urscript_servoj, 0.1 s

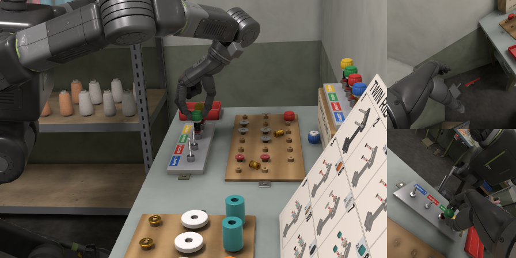R joints 122 28 -125 75 -38 102 43, 471 -200 82, -3 0 -100, -99 11 3, 20, tips 15 30 124, 24 65 126, 6 65 125, -11 43 56, -22 41 51. L joints 96 61 -55 123 73 -98 55, 468 253 196, 0 0 -100, -100 0 0, 96, tips 15 12 123, 21 -106 124, 4 -106 125, -13 -107 122, -28 -104 102. Torso joints 178. Base. Camera 363 -1309 508, 8 92 -39, 99 -12 -7
servoj([2.1331, 0.4863, -2.1774, 1.3152, -0.6563, 1.7856, 0.7453]) # right
rq_move(203) # right
set_thumb([0.015, 0.030, 0.124]) # right
set_index([0.024, 0.065, 0.126]) # right
set_middle([0.006, 0.065, 0.125]) # right
set_ring([-0.011, 0.043, 0.056]) # right
set_little([-0.022, 0.041, 0.051]) # right
servoj([1.6688, 1.0595, -0.9540, 2.1406, 1.2754, -1.7176, 0.9549]) # left
rq_move(0) # left
set_thumb([0.015, 0.012, 0.123]) # left
set_index([0.021, -0.106, 0.124]) # left
set_middle([0.004, -0.106, 0.125]) # left
set_ring([-0.013, -0.107, 0.122]) # left
set_little([-0.028, -0.104, 0.102]) # left
set_torso([0.178])
set_base([0.000, 0.000, 0.0000])

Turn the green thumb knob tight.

servoj([2.1620, 0.6386, -2.1964, 1.3967, -0.5259, 1.5466, 1.1506]) # right
rq_move(241) # right
set_thumb([0.016, 0.047, 0.119]) # right
set_index([0.023, 0.056, 0.123]) # right
set_middle([0.006, 0.057, 0.122]) # right
set_little([-0.021, 0.041, 0.052]) # right
set_base([0.000, 0.000, 0.0003])
